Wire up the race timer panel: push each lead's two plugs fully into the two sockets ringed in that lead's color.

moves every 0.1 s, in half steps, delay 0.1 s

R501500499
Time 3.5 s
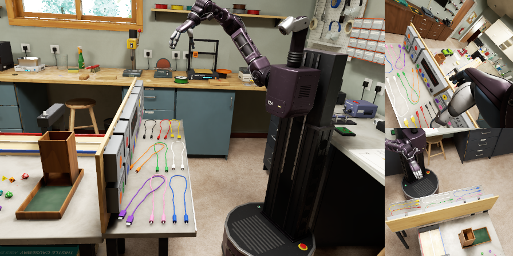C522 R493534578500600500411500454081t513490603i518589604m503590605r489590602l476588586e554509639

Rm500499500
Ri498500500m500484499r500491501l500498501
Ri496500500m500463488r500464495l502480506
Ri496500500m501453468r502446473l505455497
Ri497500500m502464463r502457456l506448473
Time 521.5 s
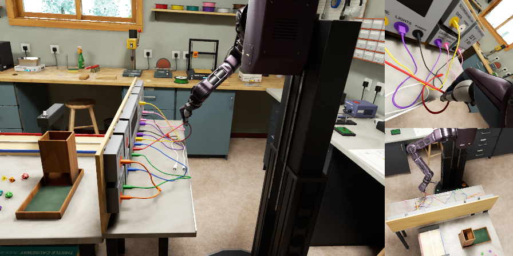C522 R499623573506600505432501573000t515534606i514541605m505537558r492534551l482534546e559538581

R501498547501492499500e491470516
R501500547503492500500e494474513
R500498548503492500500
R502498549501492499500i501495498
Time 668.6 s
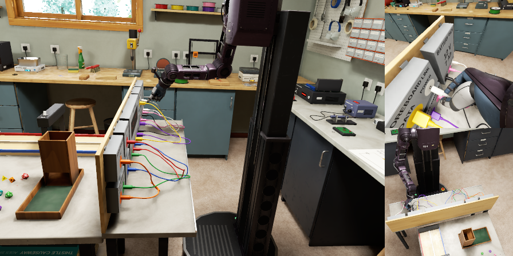C522 R450606602444575464492539592001t513529604i514549606m505536562r492534556l482533550e542561614

Rt500504500i500499500
Rt500503499i501495498
Rt501508497i502490496m500500498r500500498l500500499
R500500497t501512496i502486495m500500497l501500498
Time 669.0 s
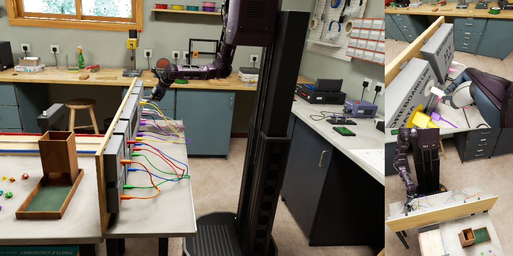C522 R450606602444575464492539592000t513531605i513548606m505536562r492534556l482533550e542561614

Rt501512496i502486495r500500497
Rm500500497l501500498
Rt501512496m500500497r500500498l500500498
Rr500500498l500500498
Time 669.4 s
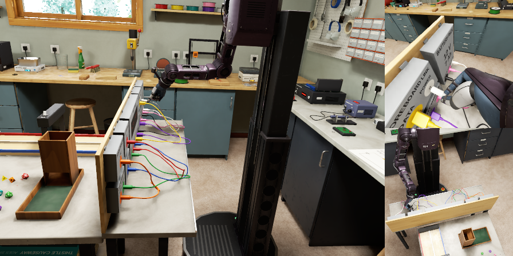C522 R450606602444575464492539592000t513531604i514546606m506536558r492534553l483533547e542561614

Rt501513495i502486494m500500497r500500498l500500498
Rr500500498
R499498499i503485494m500500498r499500498l500500498
R499496501t501514495m500500498r499500498
R497494503m500501498r500501498l500501499
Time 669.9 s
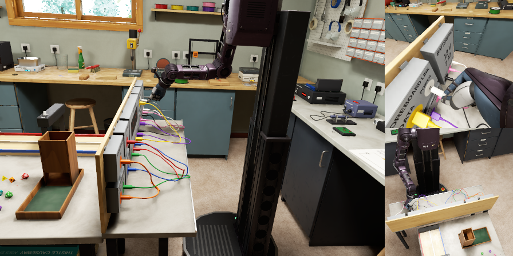C522 R450606602444575464492539592000t513532604i515546606m506536555r492534550l482533544e542561614

R496492502t501515495i500483493l500501499
R493492499r500501499
R490494496r500501499l500501499
R488496495t500515494
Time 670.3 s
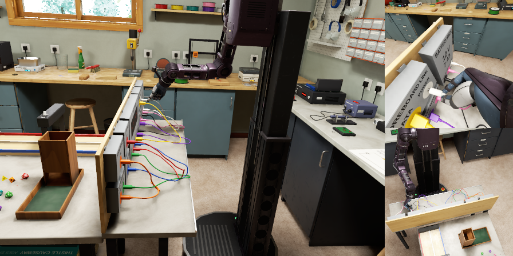C522 R451605603444575464493539592000t514532605i519545606m506537553r492535548l482534543e542560615

R485498492
R485498492
hold
hold
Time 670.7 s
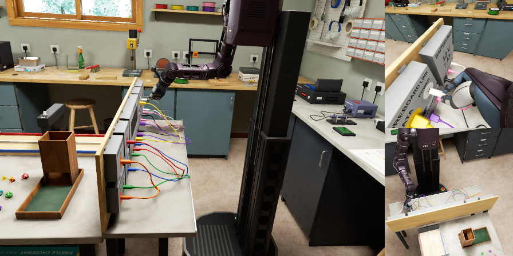C522 R450605603444575464493539592000t514532605i519545606m506537553r492536547l482535543e541560614

hold
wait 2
R482500490499500504500
R478502486499502507500
R474500485
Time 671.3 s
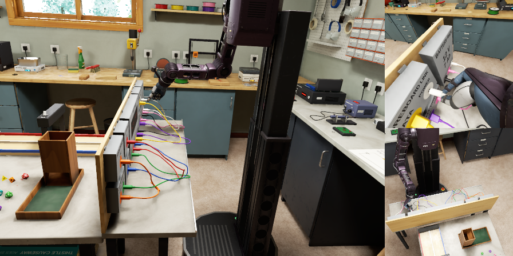C522 R450605603444575464493539592000t513532605i519545606m506537553r492536547l482535543e541561614

R471498485500500506500
hold
R477498487499498504500
hold
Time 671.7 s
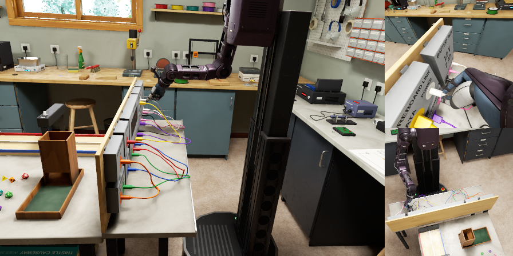C522 R449605603442574466494538592000t513531605i519545606m506537553r492536547l482535543e540561612

R478498489e492498506
R484498491
R490498494
R494498495
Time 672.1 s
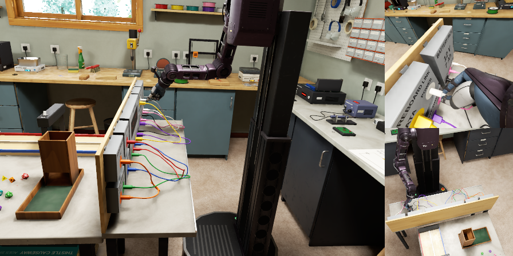C522 R449605603442573465494539592000t513531605i519545606m506537553r492536547l482535543e540561613

R496498496
hold
hold
R494498495
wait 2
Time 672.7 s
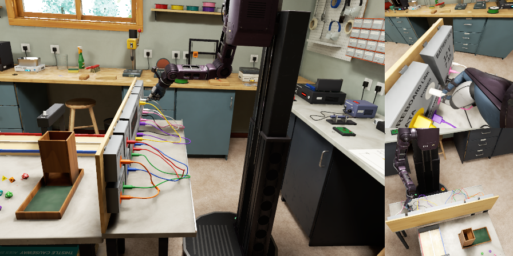C522 R449605603441573465493539592000t514531605i519545606m506537553r492536547l482535543e542561614

R498498496t500513495i497485494l500500501
R501498499t499502498i496496497m500499504r500499503l501499503
R501498499t499489500i495510500m500500505l501498506
R501496499t498485500i494518500m500498507r500499506l500499504
R504492501t499485500i497520499m500500506
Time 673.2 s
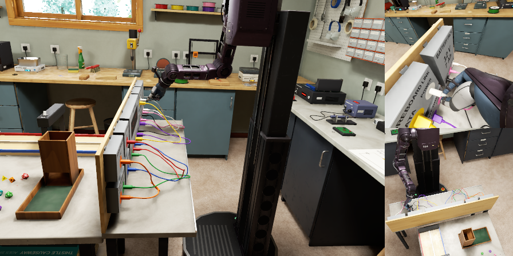C522 R449605603441573464492539592004t513526604i516549606m506537557r492535550l482533547e542561614

R507484507t499492500i497511499r500499504l500500501
R519470514503494500500t500497500r500500502l500500501
R535460521504488498500
R557458526507476498500i500499500l500500501e551470569
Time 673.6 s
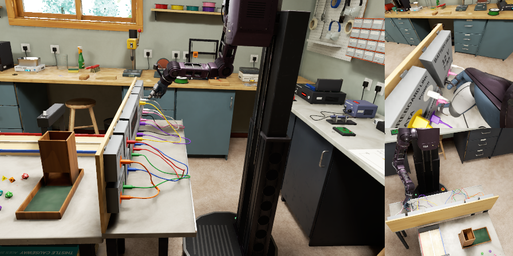C522 R451602604441573464491538592023t512515605i513564605m506537562r492534555l482533548e544560616

R572462527510468498500e563456583
R581466526511462499500e569444588
R579466525511462499500l500500501e569434585
R575468524511464499500e560428580
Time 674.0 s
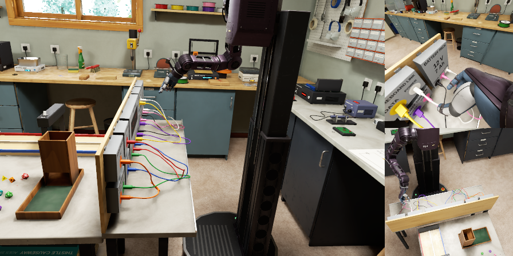C522 R467594610452576457470532590023t512515605i512563605m506537562r492534555l482533549e556552631

R565470520511468499500l500499501e551426569
R548480513508476499500
R530488505504484498500
R514494502
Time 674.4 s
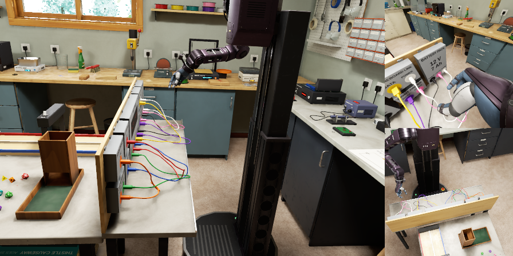C522 R479589614461579454453526584023t512515605i513563605m506537562r492534555l482533550e566539645

R504498501501498499500
hold
R499500499
hold
hold
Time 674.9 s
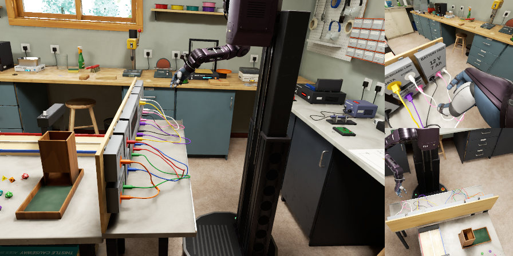C522 R480588615462580453452526584023t512515605i513563605m506537562r492534555l482532550e568536646

hold
hold
R497500497
hold
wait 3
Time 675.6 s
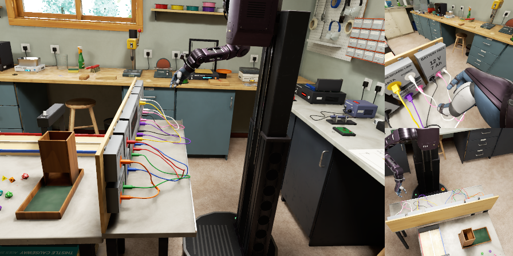C522 R480588615462580453452526584023t512515605i513563605m506537562r492534555l482532550e567537646

hold
hold
hold
hold
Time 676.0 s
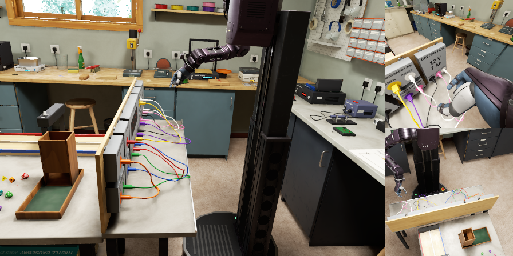C522 R480588615462580453452526584023t512515605i513563605m506537562r492534555l482532550e567537646

hold
hold
hold
hold
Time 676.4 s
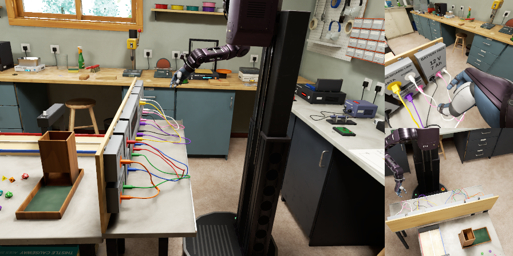C522 R480588615462580453452526584023t512515605i513563605m506537562r492534555l482532550e567537646

done
